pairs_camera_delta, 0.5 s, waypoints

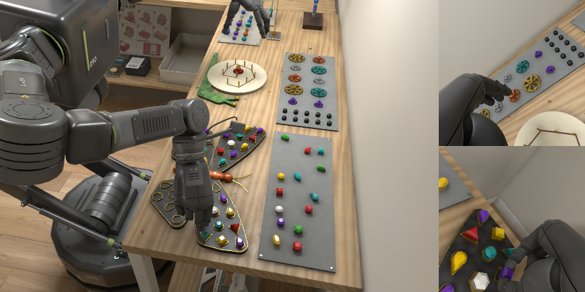R -35 152 785, 0 72 69, 15 69 -71, 3, tips 15 34 124, 16 60 125, 7 44 66, -9 41 59, -21 41 54. L 74 -338 1081, 0 72 69, -98 -14 15, 96, tips 15 12 123, 21 -106 124, 4 -106 125, -13 -107 122, -28 -104 102. Base. Camera 1467, 0 -72 -69

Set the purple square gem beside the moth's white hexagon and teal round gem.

R: position x=+1 y=+5 z=+5 rotation rx=+0.0 ry=+1.2 rz=+1.2 grip=-3 thumb thumb_x=+0 thumb_y=+3 thumb_z=-1 index index_x=+0 index_y=-2 index_z=+0 middle middle_x=+0 middle_y=+0 middle_z=+0 ring ring_x=+0 ring_y=+0 ring_z=+0 little little_x=+0 little_y=+0 little_z=+0 | L: position x=+0 y=+0 z=+0 | base forward=+0 left=+0 turn_left=+0.0
